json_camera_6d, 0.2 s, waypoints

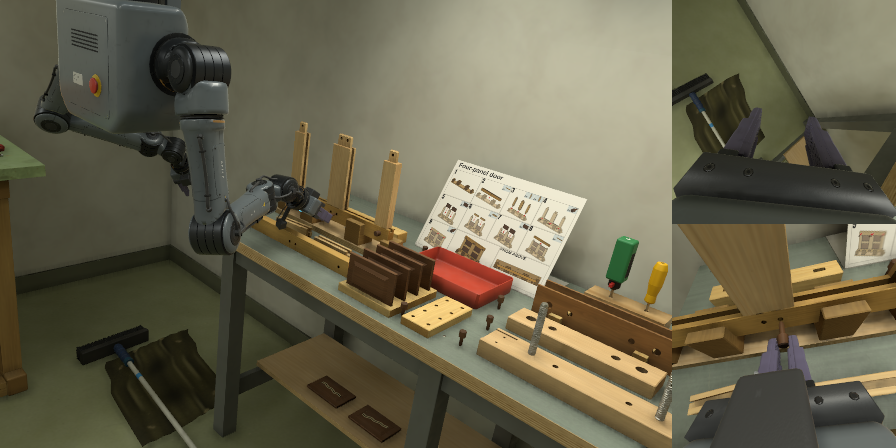R -34 -23 1725, 54 36 77, 70 32 -64, 14. L -496 -122 2038, 15 57 81, 98 -17 -6, 58. Base. Camera 1452, 12 -93 -34
{"right": {"position": [-0.034, -0.023, 1.725], "rotation": [0.475, -0.877, 0.075, 0.698, 0.324, -0.639], "gripper": 0.014}, "left": {"position": [-0.496, -0.122, 2.038], "rotation": [-0.105, -0.807, 0.582, 0.983, -0.171, -0.060], "gripper": 0.058}, "base": [0.000, 0.000, 0.000]}

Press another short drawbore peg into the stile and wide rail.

{"right": {"position": [-0.031, -0.023, 1.727], "rotation": [0.475, -0.877, 0.076, 0.698, 0.323, -0.640], "gripper": 0.000}, "left": {"position": [-0.496, -0.122, 2.037], "rotation": [-0.105, -0.806, 0.582, 0.983, -0.171, -0.060], "gripper": 0.058}, "base": [0.000, 0.000, 0.000]}
